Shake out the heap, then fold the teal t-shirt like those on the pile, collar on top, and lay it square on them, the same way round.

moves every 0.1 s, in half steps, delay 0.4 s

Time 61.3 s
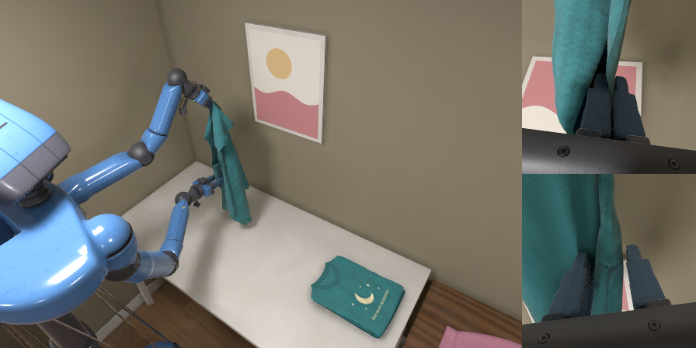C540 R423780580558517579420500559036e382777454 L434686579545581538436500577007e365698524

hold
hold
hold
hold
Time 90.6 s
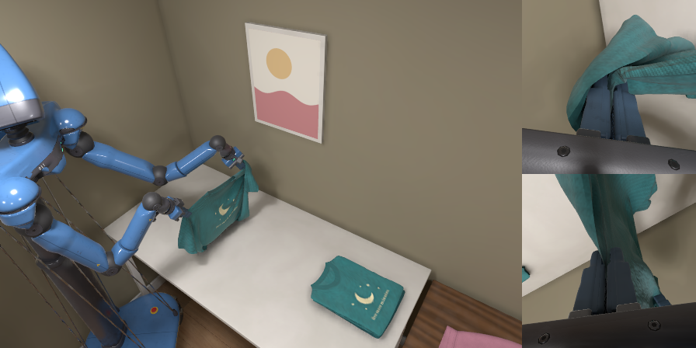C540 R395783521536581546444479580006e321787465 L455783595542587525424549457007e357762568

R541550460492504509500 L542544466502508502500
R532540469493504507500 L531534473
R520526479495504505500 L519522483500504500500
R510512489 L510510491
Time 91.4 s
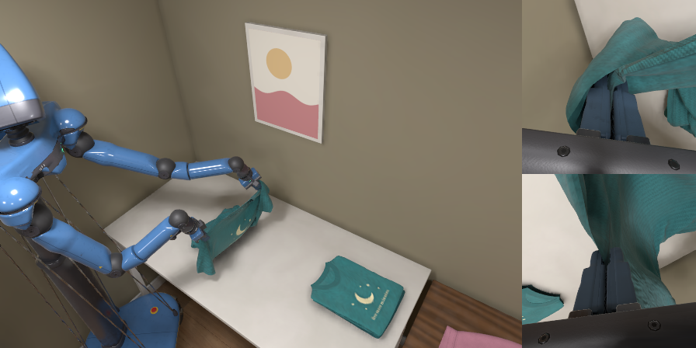C540 R412804505526590534452482586006e328785461 L473804580542588522418547467007e368746562

hold
hold
hold
hold
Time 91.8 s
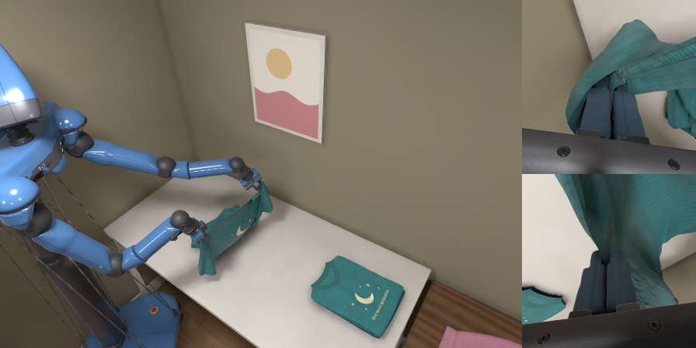C540 R413805505526590534452482586006e329785461 L473805580542588521418547467007e369745562

hold
hold
hold
hold
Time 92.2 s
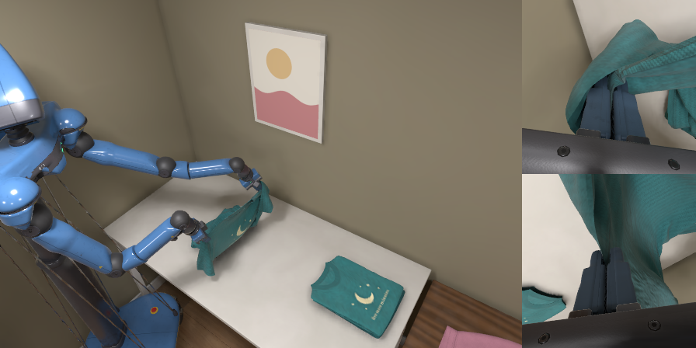C540 R413805505526590534452482586006e329785461 L473805580542588522418547467007e369745562

hold
hold
hold
hold
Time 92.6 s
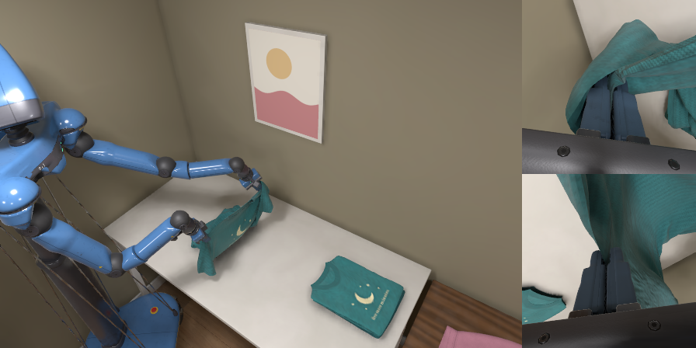C540 R413805505526590534452482586006e329785461 L473805580542588522418547467007e369745562

hold
hold
hold
hold
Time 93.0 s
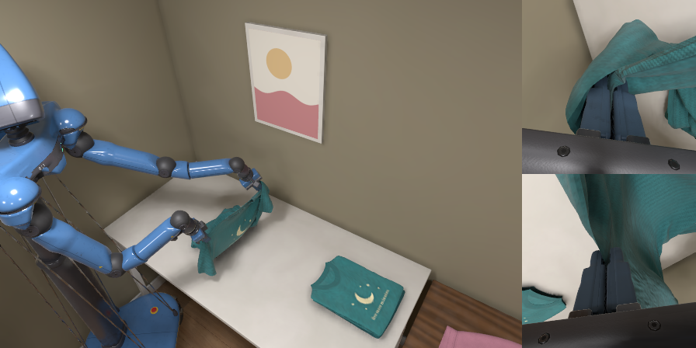C540 R413805505526590534452482586006e329785461 L473805580542588522418547467007e369745562

hold
hold
hold
hold
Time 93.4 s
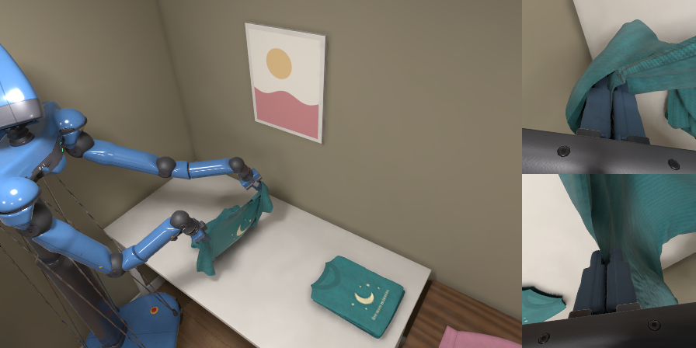C540 R413805505526590534452482586006e329785461 L473805580542588522418547467007e369745562

hold
hold
hold
hold
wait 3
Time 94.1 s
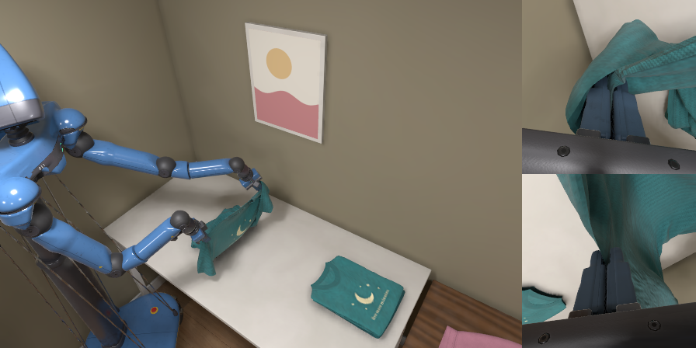C540 R413805505526590534452482586006e329785461 L473805580542588522418547467007e369745562

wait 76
R496484501502502498500 L495484503498496498500
R493464505505504495500 L493466507497492495500
R490440511508506491500 L490442511493486495500
R489420514512508488500 L488420512491482492500
R491406515514510486500 L486408512489478490500
R491400515516510486500 L486402512489476490500
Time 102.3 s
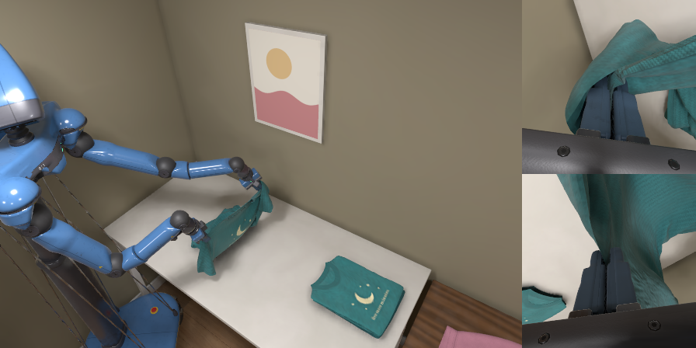C540 R413804505527590534452481586006e329785461 L473803580542588521419547466007e368746562

R494398513517510485500 L490398513487476490500
R496396512517510485500 L494398511488476488500
R501396508517510485500 L496398510490476488500
R501396506517510485500 L499396508489476490500
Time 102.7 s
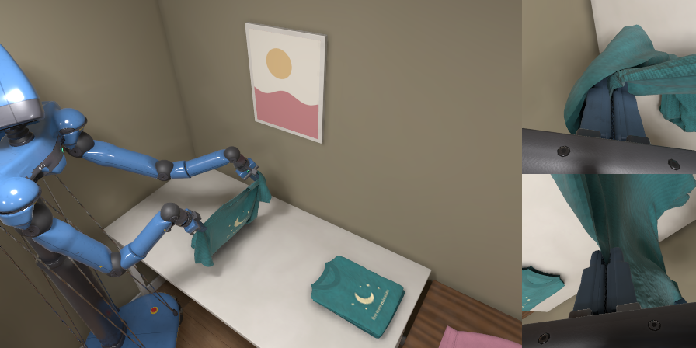C540 R411790508535585539455479587006e329785462 L471790582544587521425549456007e366750563

R503396507516508486500 L503396505492480489500
R505394505518504487500 L505394505496484487500
R508396503518502487500 L506396503498486488500
R508396501519502485500 L508394501498486486500
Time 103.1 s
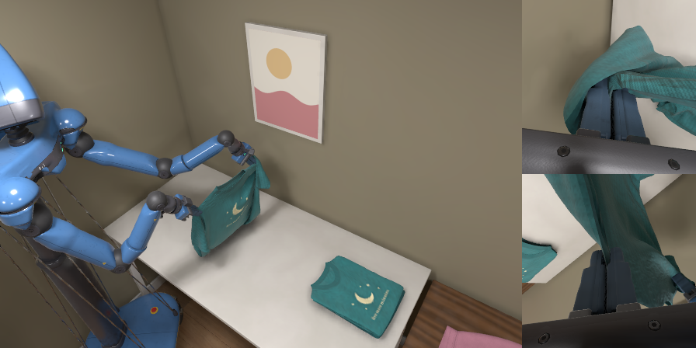C540 R410765511549574546460472587006e333782464 L469766585548585522440550437007e367747564

R510394500519504485500 L512394502498484486500
R510394500518504487500 L512396502498484486500
R512398498518504487500 L512402500498486488500
R512410498516502488500 L514410500498488488500
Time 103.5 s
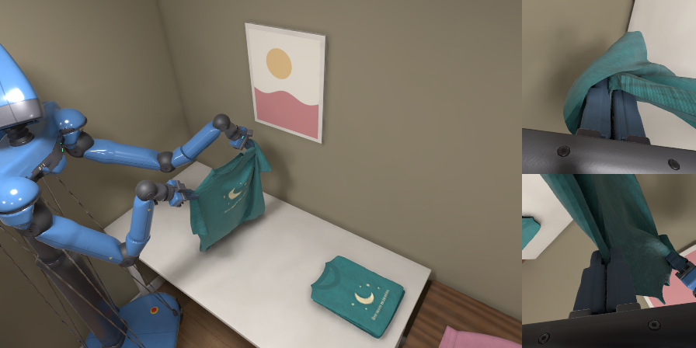C540 R411745512557564552460466585006e342776467 L469746586552582524451551429007e372738564

R509432497512502490500 L512430500498492489500
R507454497509502493500 L508454499499494494500
R503476496 L504478501
hold
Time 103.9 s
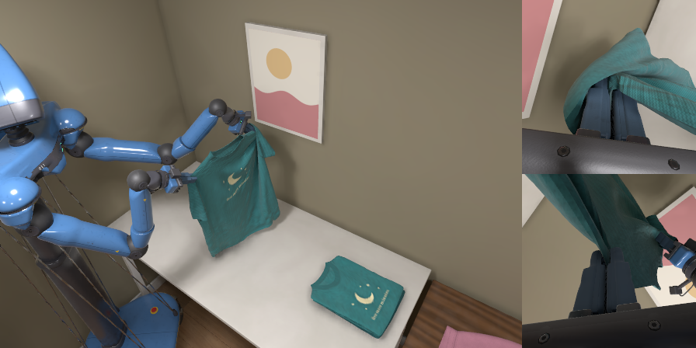C540 R413722512564550558458459581006e353767469 L472724585557577528464554424007e376726563

hold
hold
hold
R498500498
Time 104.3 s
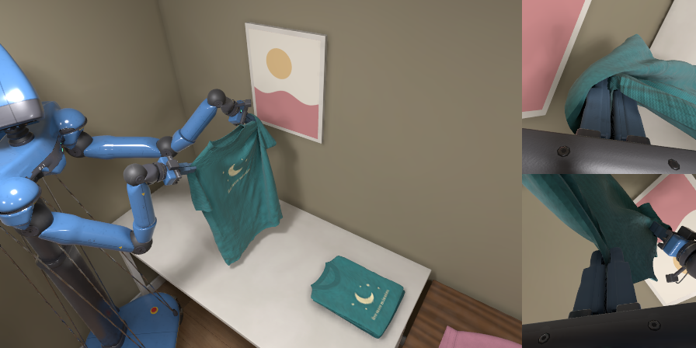C540 R416709512567541561457454578006e358762470 L474711585559575530471555421007e378718563

hold
hold
hold
hold
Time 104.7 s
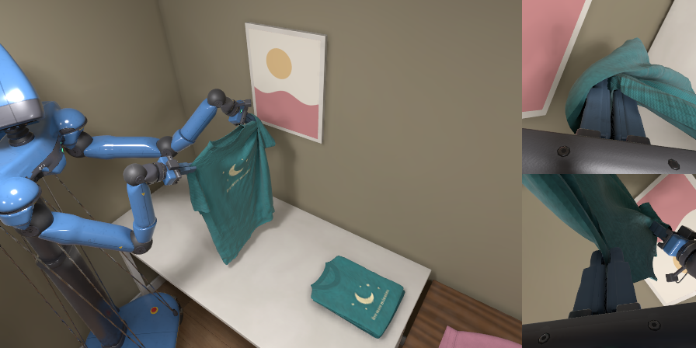C540 R416709512568541561457454578006e358762470 L474711585559575530471555421007e378719563

hold
hold
hold
L500498502
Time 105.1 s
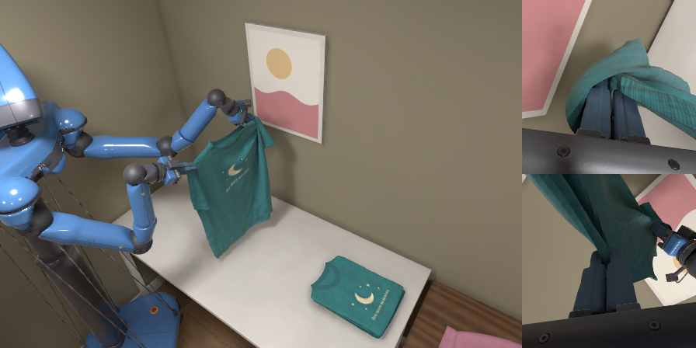C540 R416708512567541561457454578006e358762470 L474711585559575530471555421007e378719563

hold
hold
hold
hold
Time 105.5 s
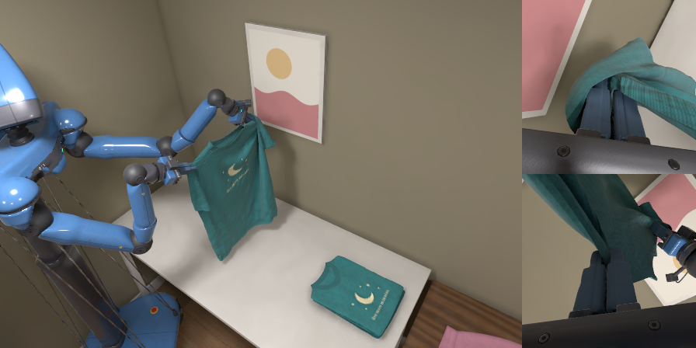C540 R416708512567541561457454578006e358762470 L474711585559575530471555421007e378719563

hold
hold
hold
hold
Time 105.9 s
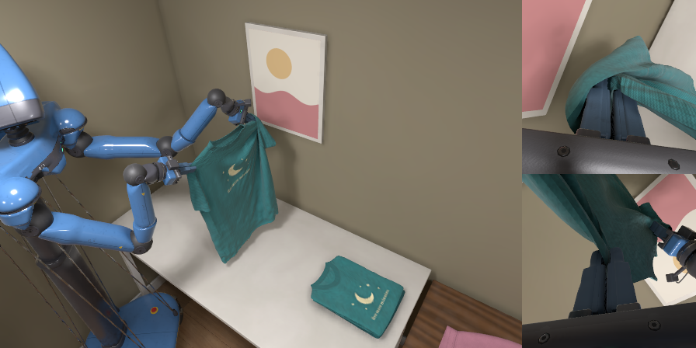C540 R416708512568541561457454578006e358762470 L474711585559575530471555421007e378718563

hold
hold
hold
hold
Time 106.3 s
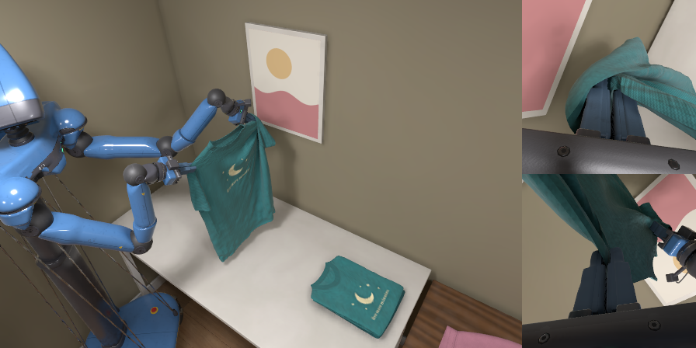C540 R416708512568541561457454578006e358762470 L474711585559575530471555421007e378718563

hold
hold
hold
hold
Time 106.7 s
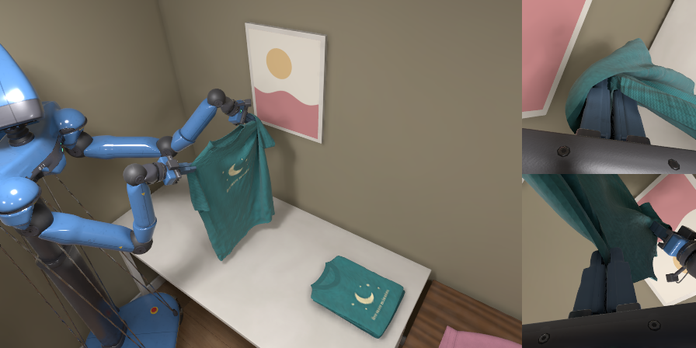C540 R416708512568541561457454578006e358762470 L474711585559575530471555421007e378718563

hold
hold
hold
hold
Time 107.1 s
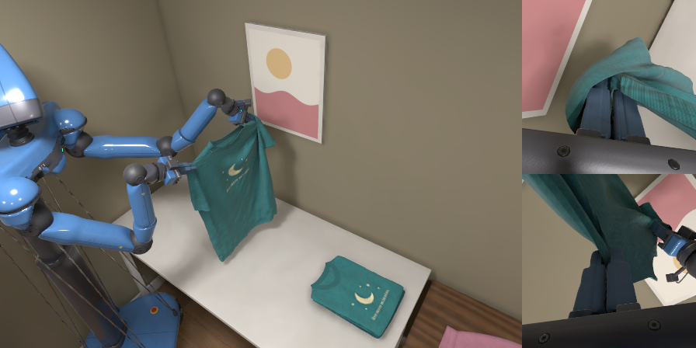C540 R416708512568541561457454578006e358762470 L474711585559575530471555421007e378718563

hold
hold
hold
hold
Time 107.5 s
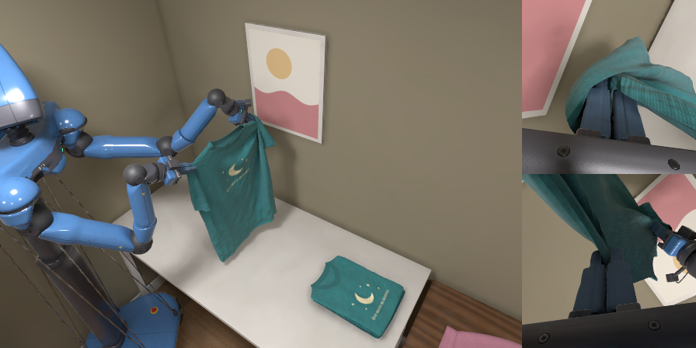C540 R416708512568541561457454578006e358762470 L474711585559575530471555421007e378718563

hold
hold
hold
hold
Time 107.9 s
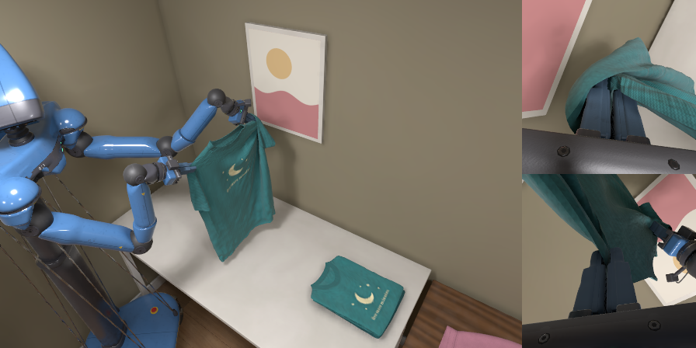C540 R416708512568541561457454578006e358762470 L474711585559575530471555421007e378718563

hold
hold
hold
hold
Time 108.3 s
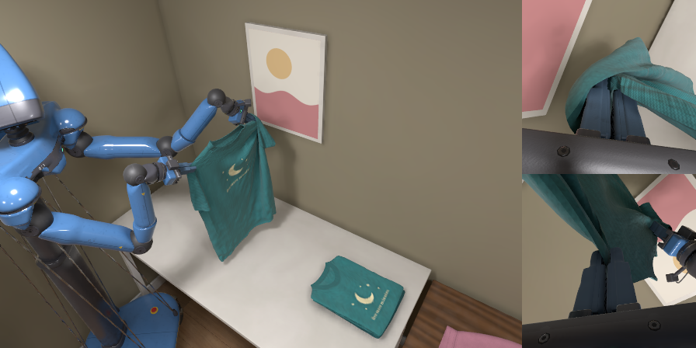C540 R416708512568541561457454578006e358762470 L474711585559575530471555421007e378718563

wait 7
R507460507504494487500 L508462511503498494500
R514418514508488475500 L515422519506496491500
R508400511514492474500 L510404516506498489500
R501406504518498477500 L505410509506500487500
R498440500515500484500 L501442504506498489500
R491476503510500489500 L495478507506498489500
R461496526508500491500 L464496533506498487500
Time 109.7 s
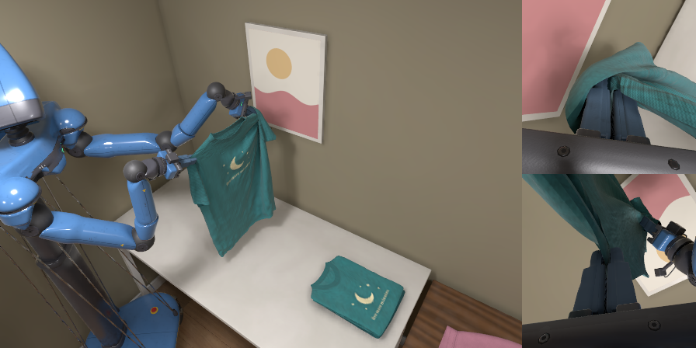C540 R418697514568531566448457574006e361758470 L476700587562572533474557422007e379712563

R428500555508500491500 L431498560506500487500
R402498577508500491500 L407498582509500485500
R377496595508500491500 L382496602509498481500
R361496607508500491500 L364494613509498481500
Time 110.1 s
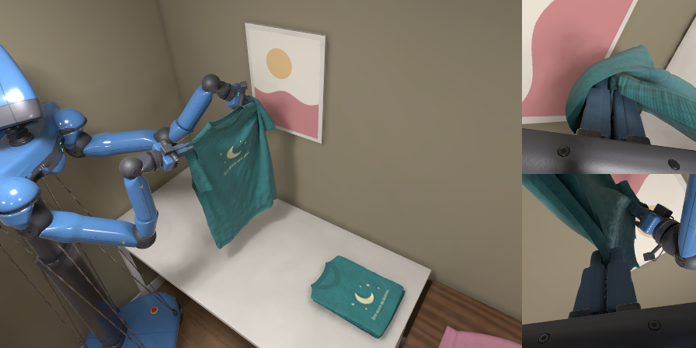C540 R416687515571517569443455569006e363755471 L475690588568565535479563425007e379707563

R357498604507500493500 L362494611511498482500
R364498597505500493500 L369496604511498484500
R406514564500500498500 L412512569
R462538522495500505500 L467536527500498502500
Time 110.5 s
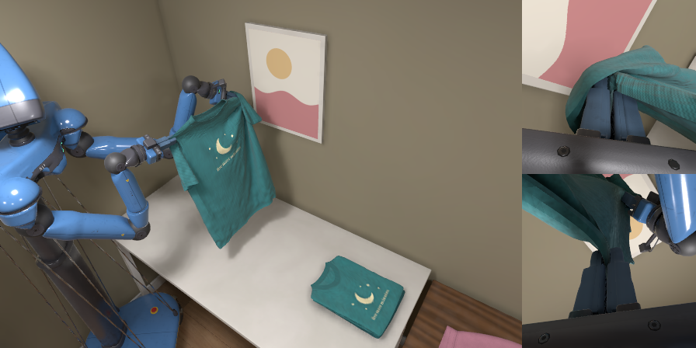C540 R395686533571509570440455567006e352760486 L453690606575554538487569429007e375727573

R516608476476500520500 L519606481496504522500
R555694438455498537500 L556688442495514544500
R588740407444498545500 L590734411495520552500
R613750383444498545500 L615742391496522550500
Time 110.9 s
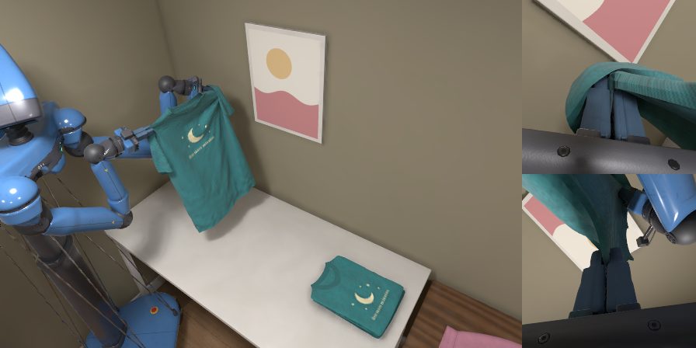C540 R370688551571506570439455566006e328764505 L429691624580544541494573432007e364741590

R611728381451496541500 L616720389497520540500
R595690394460496534500 L597680405500518526500
R582662410467498527500 L584650419501516516500
R574646419472498524500 L579636428502516511500
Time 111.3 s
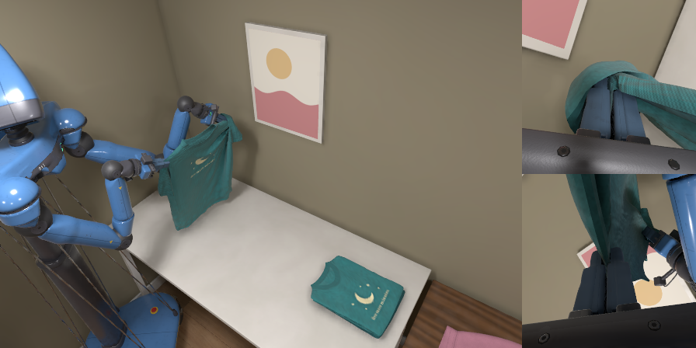C540 R385729537564545562449464578006e328776488 L443731611566569531465564432007e360754581

R560614433477498516500 L564604442503514505500
R545578449484498510500 L550570456504510499500
R538560456489498506500 L545554463505508497500
R537556458491498507500 L540548464505508497500
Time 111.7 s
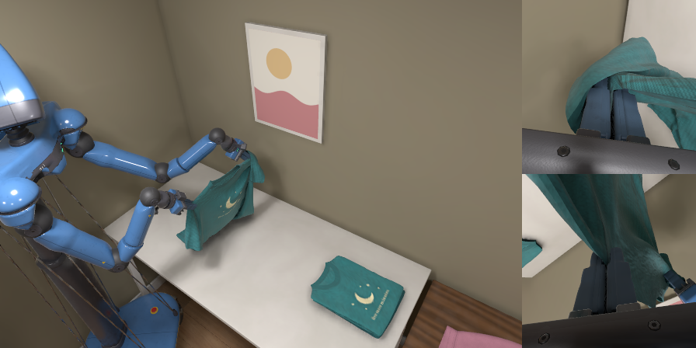C540 R406769516548574547454475585006e329784467 L465770590554581523444555438007e361757567

R537556460491498507500 L540548466505508497500
R535558461491498507500 L542550466505508497500
R532552465491498507500 L535544471505506497500
R518532479 L519524483503504496500
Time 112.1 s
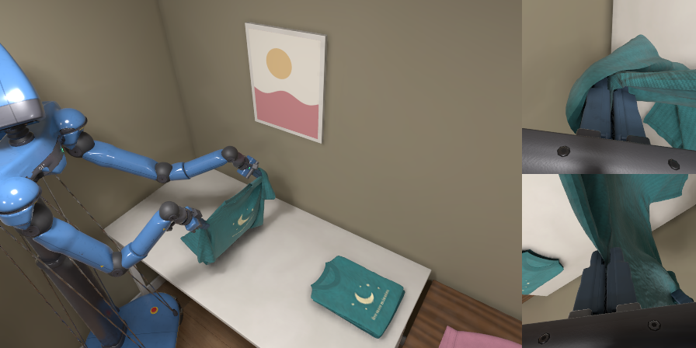C540 R416786505541582540454481587006e330784462 L476786580555580521439557444007e364753562

L505504495502502498500
hold
L495496503
hold
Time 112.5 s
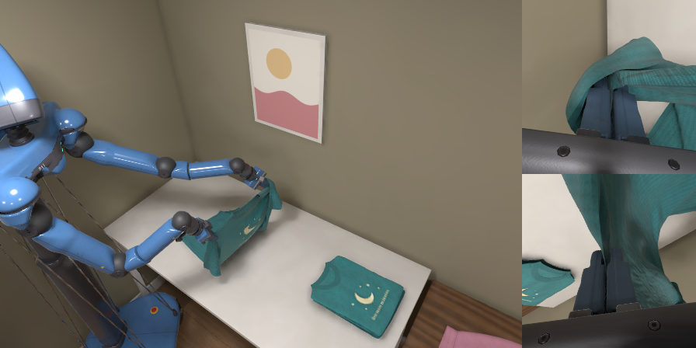C540 R424796498536586535454484587006e334783459 L484796573558579521437560450007e370743559

hold
hold
hold
hold
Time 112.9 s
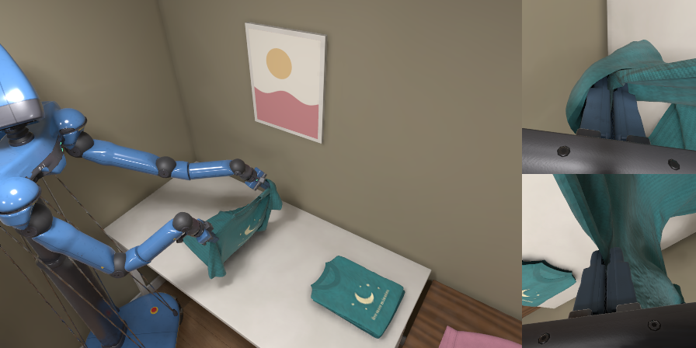C540 R424797498536586535454484587006e334783459 L484796573558578521437560450007e370742558

hold
hold
hold
hold
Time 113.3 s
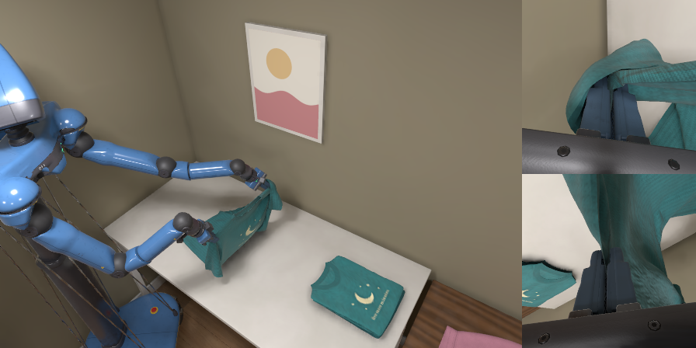C540 R424797498536586535454484587006e334783459 L484797573558578521437560450007e370742558

hold
hold
hold
hold
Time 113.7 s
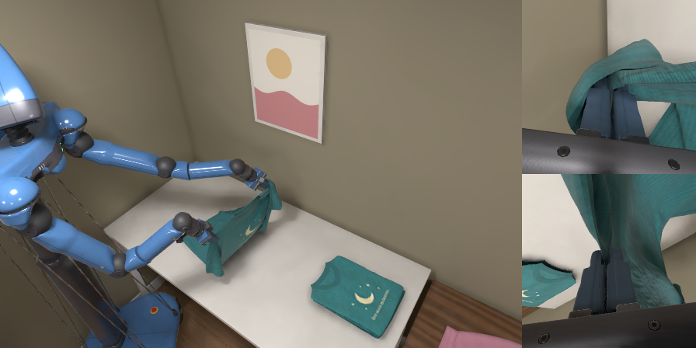C540 R424797498536586535454484587006e334783459 L484796573558578521437560450007e370742558

hold
hold
hold
hold
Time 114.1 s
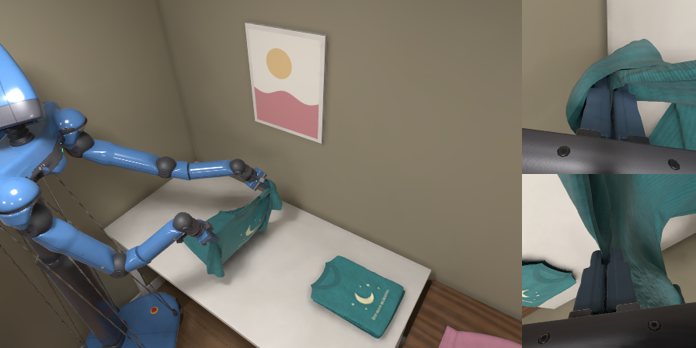C540 R424797498536586535454484587006e334783459 L484797573558578521437560450007e370742558

hold
hold
hold
hold
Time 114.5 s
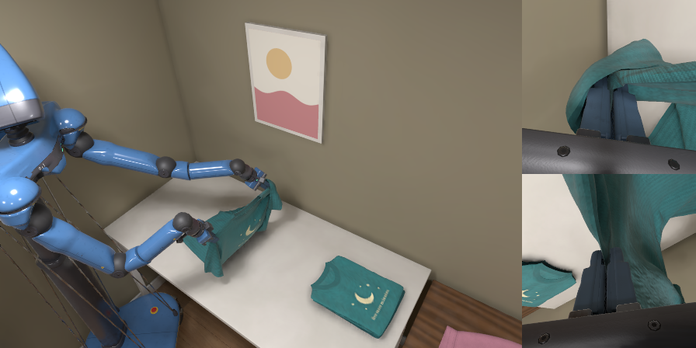C540 R424797498536586535454484587006e334783459 L484797573558578521437560450007e370742558

hold
hold
hold
hold
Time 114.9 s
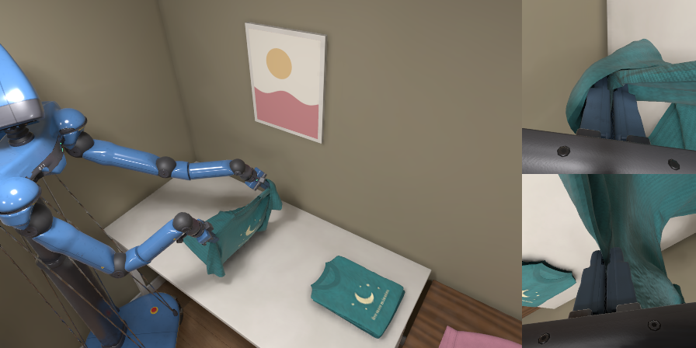C540 R424797498536586535454484587006e334783459 L484797573558578521437560450007e370742558

hold
hold
hold
hold
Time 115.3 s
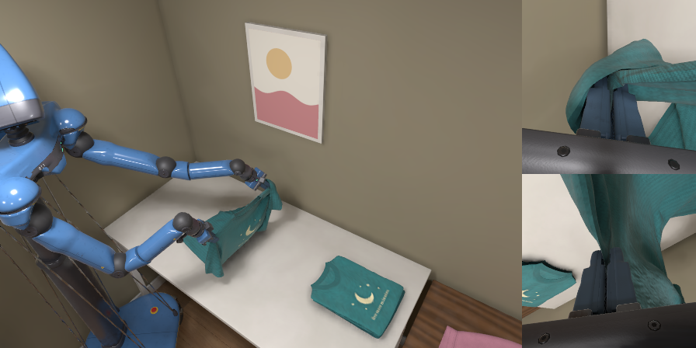C540 R424797498536586535454484587006e334783459 L484797573558578521437560450007e370742558

hold
hold
hold
hold
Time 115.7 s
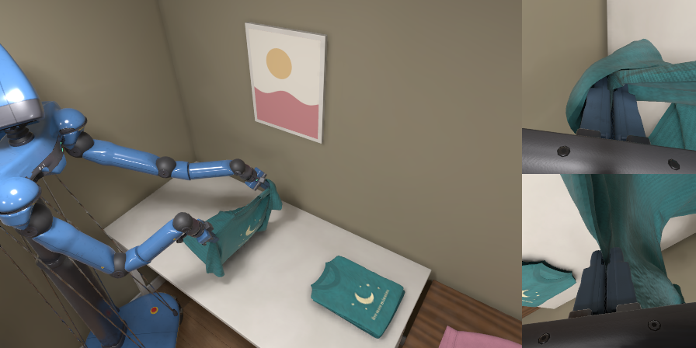C540 R424797498536586535454484587006e334783459 L484797573558578521437560450007e370742558

hold
hold
hold
hold
